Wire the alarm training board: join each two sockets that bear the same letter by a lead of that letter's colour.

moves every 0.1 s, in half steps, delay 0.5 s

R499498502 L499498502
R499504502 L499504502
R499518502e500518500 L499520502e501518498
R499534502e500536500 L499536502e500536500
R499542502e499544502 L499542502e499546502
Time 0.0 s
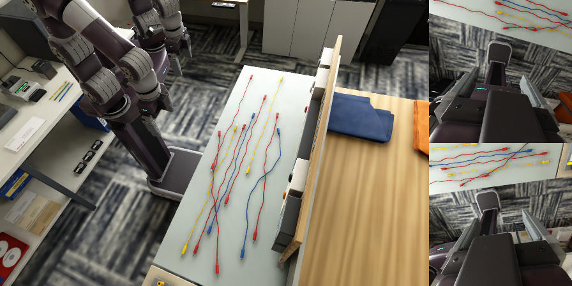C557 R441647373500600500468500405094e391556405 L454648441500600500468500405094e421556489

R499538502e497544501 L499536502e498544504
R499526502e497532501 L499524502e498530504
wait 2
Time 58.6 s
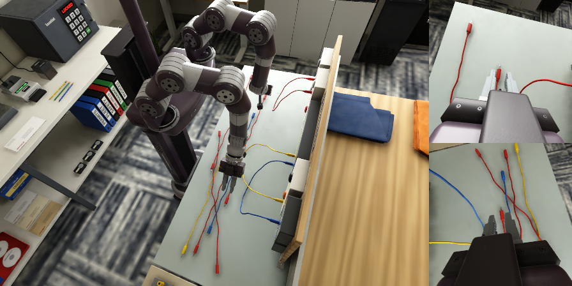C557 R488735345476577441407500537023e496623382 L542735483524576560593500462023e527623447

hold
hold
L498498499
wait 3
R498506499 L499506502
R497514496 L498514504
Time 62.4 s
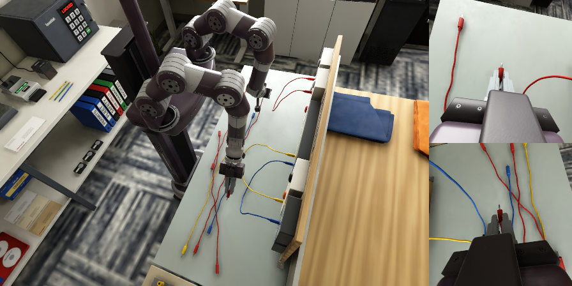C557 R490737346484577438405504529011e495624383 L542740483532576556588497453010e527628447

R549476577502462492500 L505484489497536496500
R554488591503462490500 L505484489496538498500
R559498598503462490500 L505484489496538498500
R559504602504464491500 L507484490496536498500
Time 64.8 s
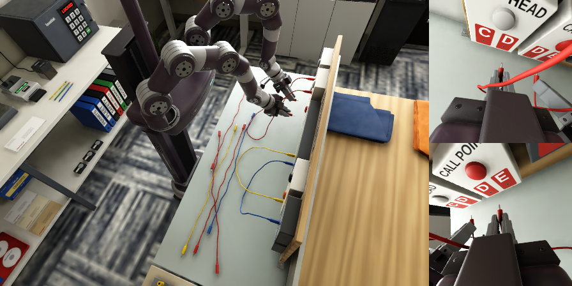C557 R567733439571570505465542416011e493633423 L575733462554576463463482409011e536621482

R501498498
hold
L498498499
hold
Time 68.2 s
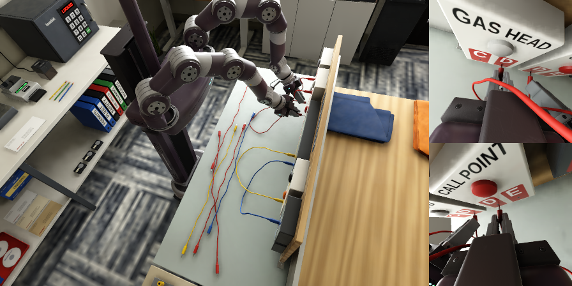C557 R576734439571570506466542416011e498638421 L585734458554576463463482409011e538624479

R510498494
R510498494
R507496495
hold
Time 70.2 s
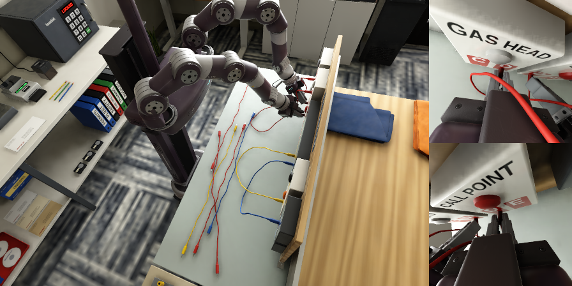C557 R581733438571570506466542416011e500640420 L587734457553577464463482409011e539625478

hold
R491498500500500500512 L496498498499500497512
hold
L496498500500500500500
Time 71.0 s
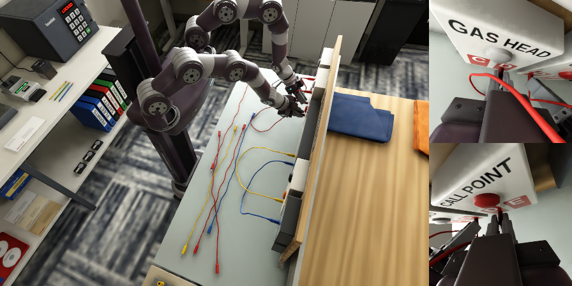C557 R580734438572569506466542416023e499639421 L587734457555575463463483409016e538624479

R462464497496500503500 L471466515503500499500
R442458487495504502500 L457458519504496497500
R422460473495512502500 L442458523504488497500
R409464458492518503500 L426460524504480500500
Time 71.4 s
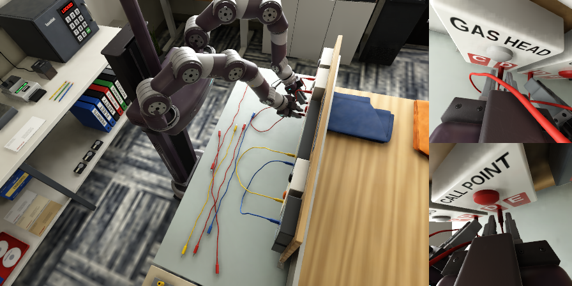C557 R579733438572569506466542416023e498638421 L587734457555575463463482409023e538624479

R403470448491522505500 L418464522504474500500
R400474445491524505500 L417468520505470498500
R401476443491526505500 L423476516505468498500
R402476441491528505500 L431482513504468500500
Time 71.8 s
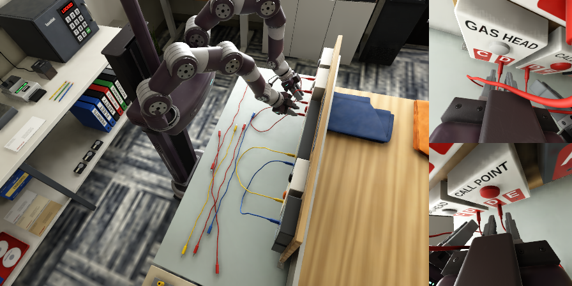C557 R572727437571570504465540415023e495629421 L582728460556575465464484408023e535617481

R405480434491530505500 L439486510504466500500
R409486427492534507500 L446490507504464500500
R415492419492536507500 L451492505504464500500
R421494415492538507500 L455494505504466500500
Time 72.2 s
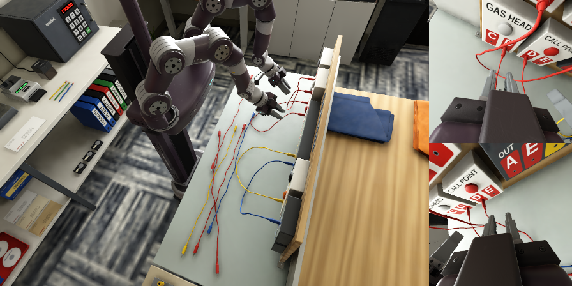C557 R552721427569572490452535420023e487616422 L565721465561576477480487403023e528608478

R426498415492540507500 L458496504504466500500
R430500415494540508500 L461498503504464502500
R430500415494538508500 L464498500504464502500
R429500417494538508500 L464500500504466502500
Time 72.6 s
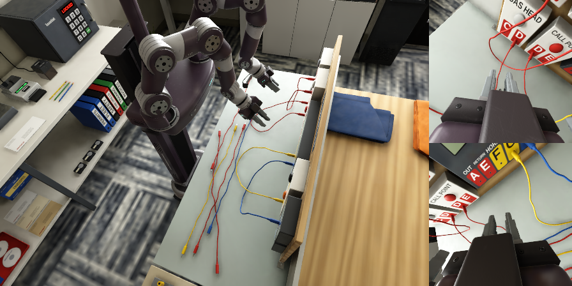C557 R532717414562574473435529430023e481608423 L552718468565576495505490401023e522606468

R429500417494540508500 L464500500504466502500
R429500417496540509500 L466500501504466502500
R429500417497538510500 L469500500502464501500
R430500419497538510500 L467502499502464501500
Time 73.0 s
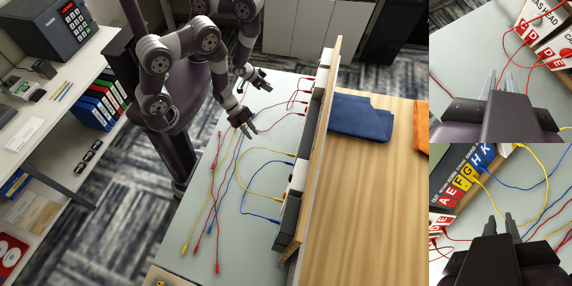C557 R517717397548575454417522449023e480606420 L544717469563576514530492405023e516605455

R430500419497540510500 L466502501504466502500
R428500420497540510500 L466500501503466504500
R429500421498538508500e500502427 L464500500501464503500
R431500422500538509500e493502423 L463502502501462503500
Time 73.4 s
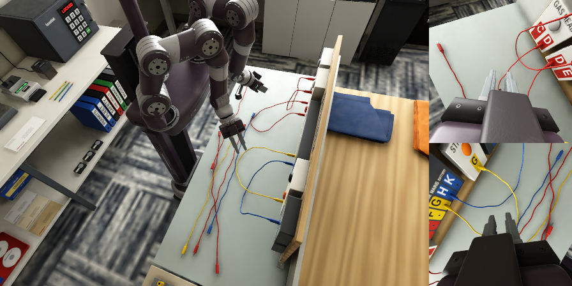C557 R503717380529576442405516473023e482605413 L537717469557577531553495415023e510605444

R430500424500538509500e496502418 L463500502501462503500e501502489
R436500431500534509500 L467500499503466504500
R446500442501528507500 L471502499501472503500
R461498457500522504500 L479500503502480501500
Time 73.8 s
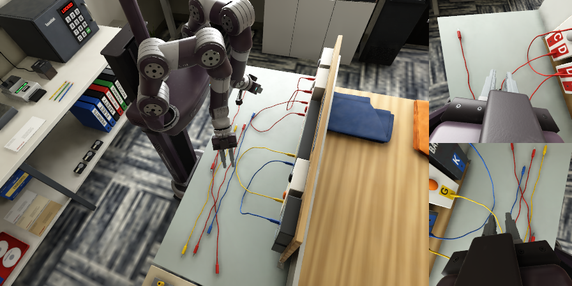C557 R489718362507577436400509500023e485605400 L530717469546577545573497431023e507605437

R473498473498514504500 L487498505502486501500
R484498488499508502500 L491500505
R493498497499504502500 L496500503
hold
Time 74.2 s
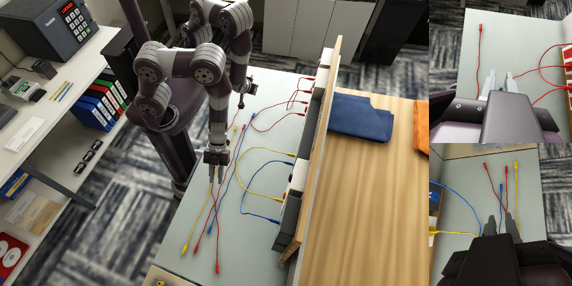C557 R476718346486577438403503526023e483605383 L523718468531577556588499453023e506605434

hold
hold
hold
hold
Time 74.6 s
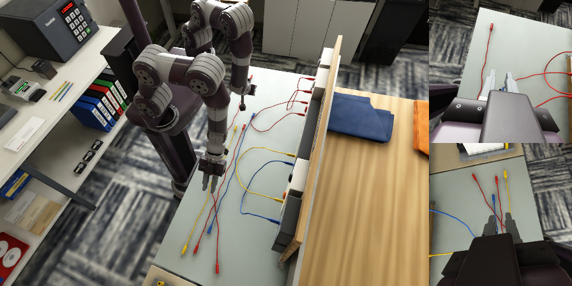C557 R470718339477577440407500536023e482605375 L520718468524576560593500463023e506605432

R500498504 L500500504
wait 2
L499498502
hold
B500501500
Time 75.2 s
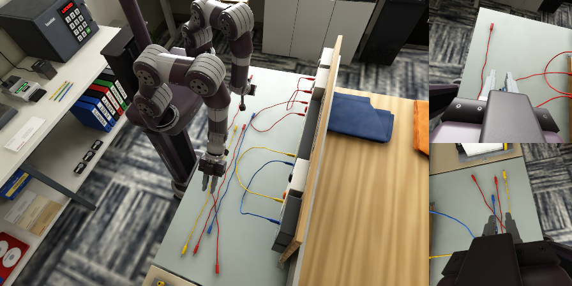C557 R470718339476577440407500537023e482606375 L520718468524576560593500463023e506605432

B498507500
B494519500
B489533500
R500494513 B486545499
B483554499
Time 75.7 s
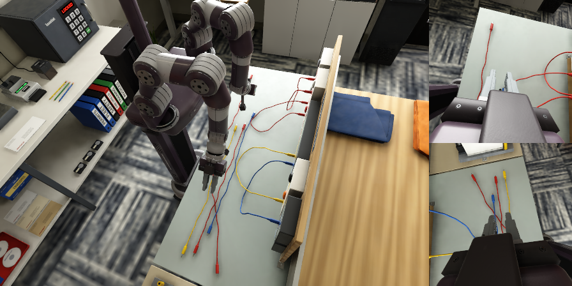C557 R470718339476577440407500537023e482605375 L520718469524576560593500463023e506606433

B482558499
B482559500
L497498496500498500500 B483556500
B484550499
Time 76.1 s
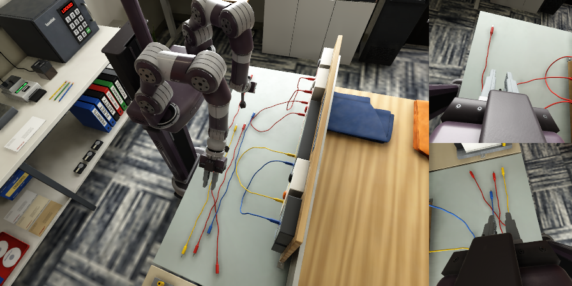C557 R471719346476577441407499537023e483605383 L521718475524576560593500462023e507606440

L498498499500500500500 B487540499
B491528500
B496514500
L498498490
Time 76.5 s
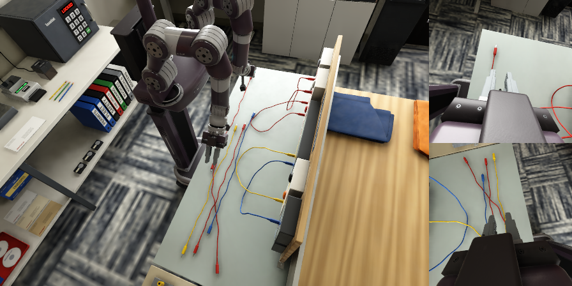C557 R473718372476576440407500537023e485606408 L523718502524577560593500462023e509606465

hold
hold
hold
hold
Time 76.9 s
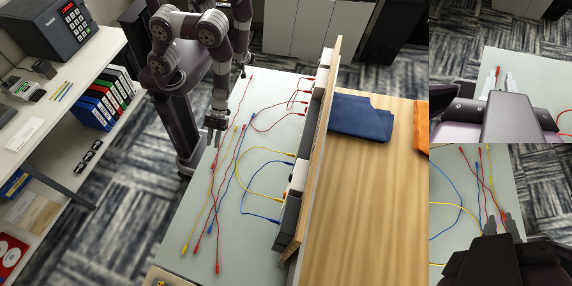C557 R474718392476576440407500537023e487606426 L525718521524577559593500463023e511605483

hold
hold
hold
R498508499 L499506502
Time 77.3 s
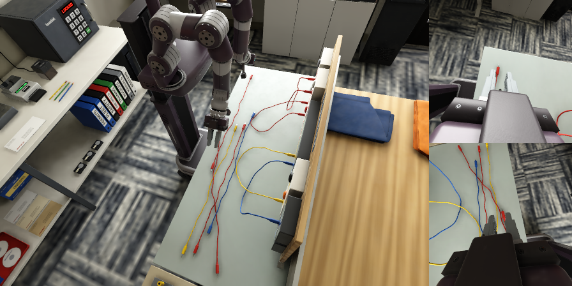C557 R474719390476577441407500537023e487606427 L525718519524576560593500463023e511605484

R498518499 L500516509
R496534498 L501534516
R497546496 L504550520
R496554494 L505556518
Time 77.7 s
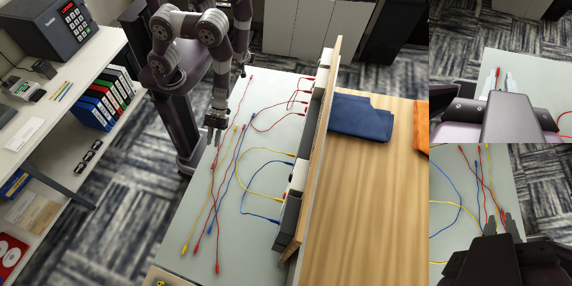C557 R474718391476577440407500537023e487606427 L525718521524577560593500463023e511605484

R495554493501498498500 L505554518
R495540493 L502540514
R497522496 L500524509498500499500
R496512500 L498514504
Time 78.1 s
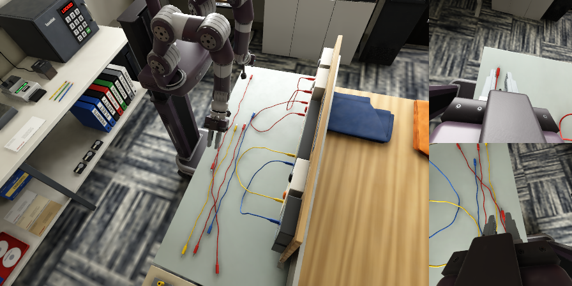C557 R474722391475576440407499538023e488610426 L525722522524576560593500463023e513610484

R497508501 L498508504
R500504500 L498504504
L501502503
R497500501
